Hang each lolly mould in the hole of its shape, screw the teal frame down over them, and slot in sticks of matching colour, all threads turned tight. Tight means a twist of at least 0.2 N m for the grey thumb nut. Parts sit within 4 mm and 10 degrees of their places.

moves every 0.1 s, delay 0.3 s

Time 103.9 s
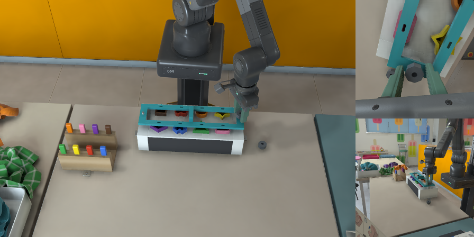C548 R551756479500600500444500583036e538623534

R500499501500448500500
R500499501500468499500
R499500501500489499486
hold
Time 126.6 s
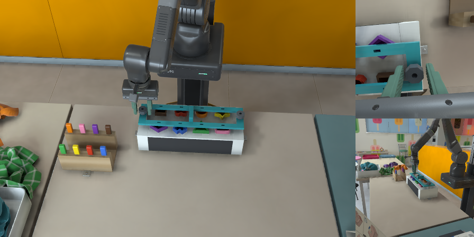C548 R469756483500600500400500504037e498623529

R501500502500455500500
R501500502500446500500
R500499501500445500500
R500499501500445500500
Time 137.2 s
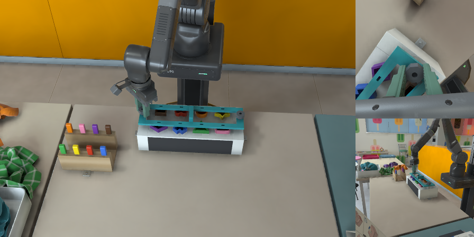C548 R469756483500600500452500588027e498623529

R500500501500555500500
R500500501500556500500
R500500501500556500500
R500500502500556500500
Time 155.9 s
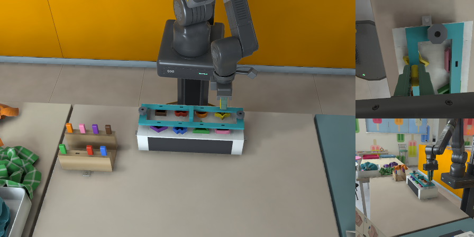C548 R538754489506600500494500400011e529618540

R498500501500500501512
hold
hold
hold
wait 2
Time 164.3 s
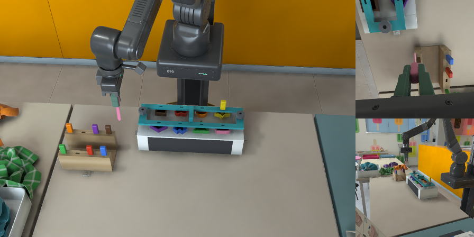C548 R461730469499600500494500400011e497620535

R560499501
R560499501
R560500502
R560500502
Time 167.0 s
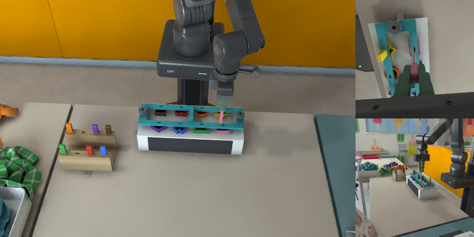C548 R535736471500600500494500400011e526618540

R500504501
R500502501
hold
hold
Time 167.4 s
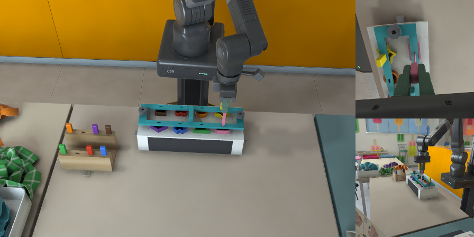C548 R536739470500600500495500400011e527618539

R499506501
R499514501
R500522501
R500526501
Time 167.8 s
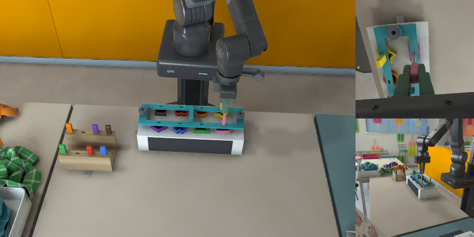C548 R536740471500600500495500400011e527619539

R499525501
R499520501
R500514501
R500509501
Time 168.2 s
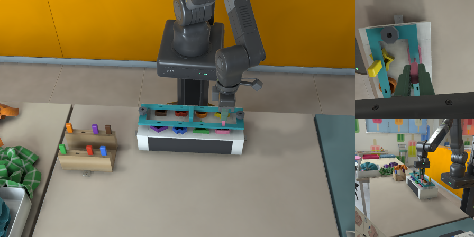C548 R536750470500600500495500400011e530622532

R499504501
hold
hold
R500500501500500500512
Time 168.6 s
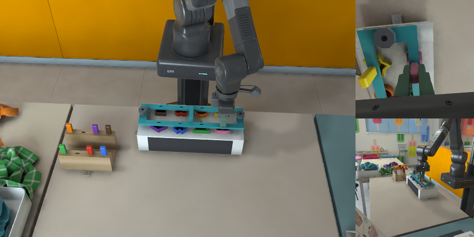C548 R536755471500600500495500400011e531624529

hold
hold
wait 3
R499498501
R499490501
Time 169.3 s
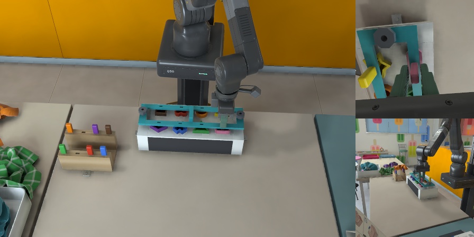C548 R536755471500600500495500400023e531624529

R499481500
R495473501
R488471501500500500504
R472481501
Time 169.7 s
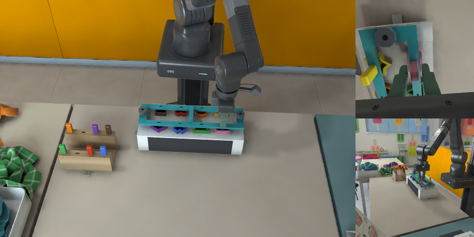C548 R536750470500600500495500400023e530623531

R455493501
R443499500
R438500500
R436500501
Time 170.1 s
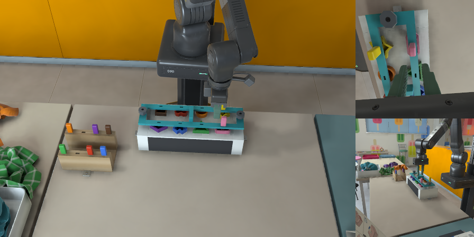C548 R521743470500600500495500400023e523619536

R435500501
R435500501
R436499500
R436499500
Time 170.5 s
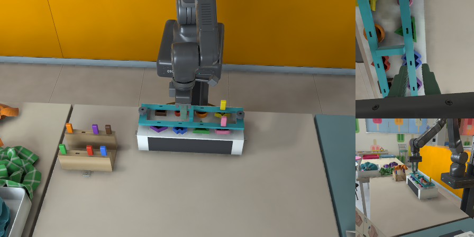C548 R493743470501600500495500400027e512620534

R435500500
R435500501
R436500501
R437500500
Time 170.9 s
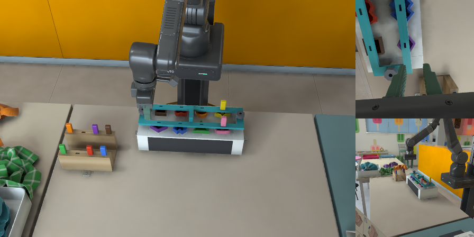C548 R465743469501600500495500400027e499622530

R437499500
R436499501
R437500501
R441506500
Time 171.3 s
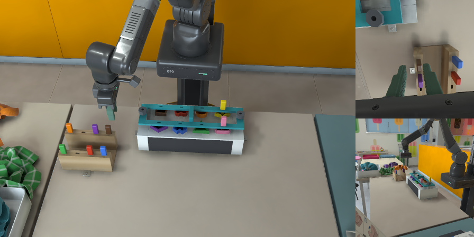C548 R440743468501600500495500400027e485628526

R448512500
R467516500
R486516501
R498509501
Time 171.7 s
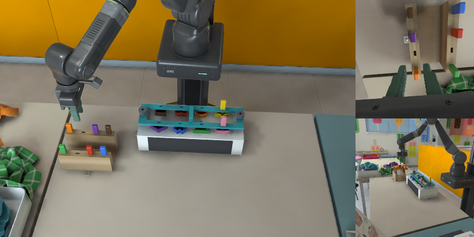C548 R414746468501600500495500400027e470637521

hold
hold
hold
hold
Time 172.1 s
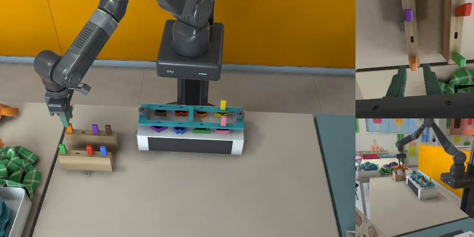C548 R410751468500600500495500400027e467640519

hold
R503499500
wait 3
R499504502
R498511503
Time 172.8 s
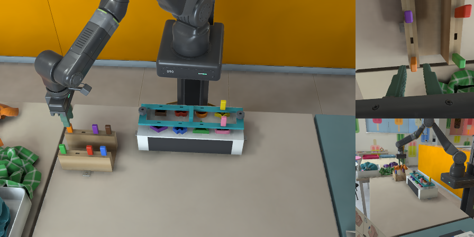C548 R410751468500600500495500400027e467640519

R498518502501500500500
R499520501
R500518501
R501513501
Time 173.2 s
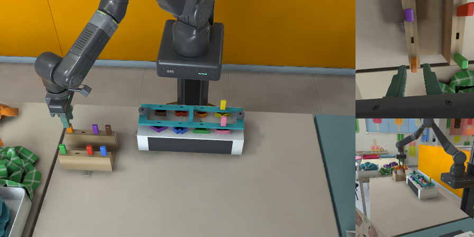C548 R409754468500600500495500400027e465642518

R501507501
hold
hold
R501498501500500500481
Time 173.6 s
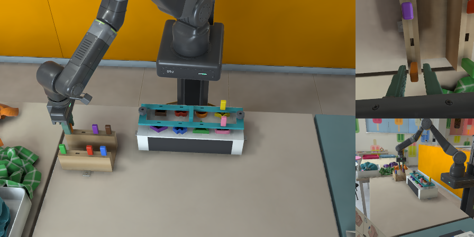C548 R409762468500600501495501400027e464645515

hold
R501499501
hold
hold
hold
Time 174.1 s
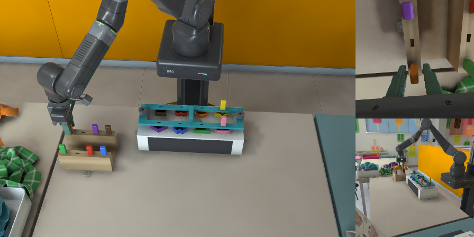C548 R409762468500600501495501400011e464645515

R501499501499500500496
R501499501499500500504
R501499501500500500500
hold
hold
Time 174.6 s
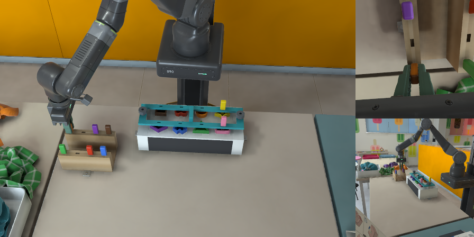C548 R409762468500600500495500400011e464645516

hold
hold
R501491500
R501481500
R501468501
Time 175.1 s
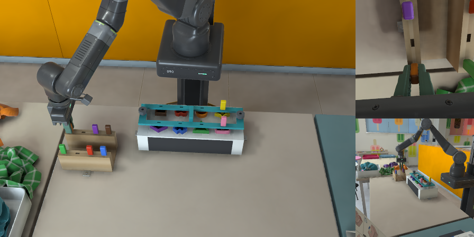C548 R409762468500600500495500400011e464645516

R501459501
R501455501
R503454501
R512451503
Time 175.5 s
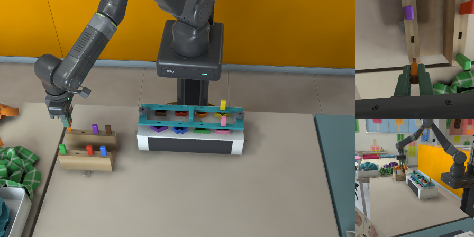C548 R409747468500600500495500400011e467639520

R524452505
R541467508
R555484510
R561495512
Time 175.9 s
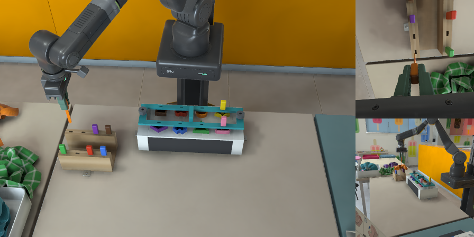C548 R416727470500600500495500400011e474630528

R561498513
R561499512
R562499512
R562499513
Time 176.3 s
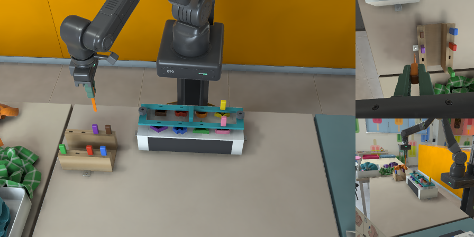C548 R439725474500600500495500400011e489620537

R561499513
R561500512
R561500512
R561499512
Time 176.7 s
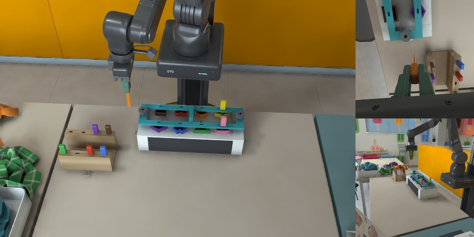C548 R469725481500600500495500400011e502614548

R561499512
R562500512
R560502511
R551511510
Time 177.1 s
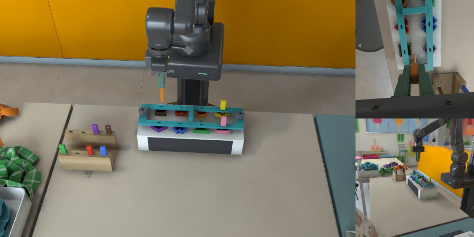C548 R492725485500600500495500400011e510611558

R539521507
R523523503
R509519501
R501511501
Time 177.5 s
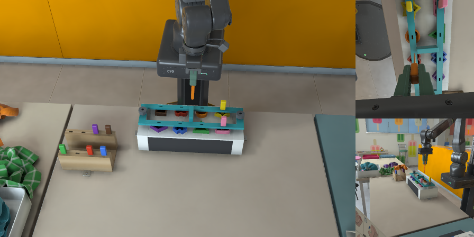C548 R515730490500600500495500400011e516611560

hold
R499500500
hold
hold
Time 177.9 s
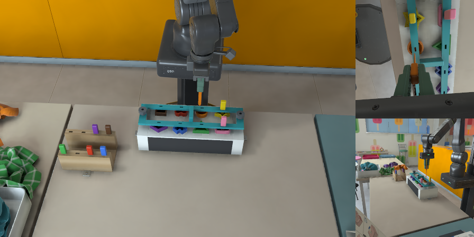C548 R517735491500600500495500400011e517612556

hold
hold
R499500500
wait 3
R503501500
